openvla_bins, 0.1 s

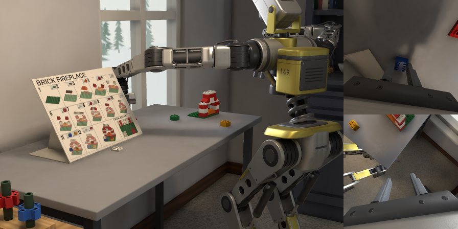R 423 -189 2183, -22 97 13, -37 -20 91, 50. L -202 33 1932, 13 99 1, 86 -12 50, 30. Base. Camera 479, 0 -98 -22

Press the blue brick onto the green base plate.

128 128 128 128 128 128 117 129 123 128 128 128 128 0 128 128 128
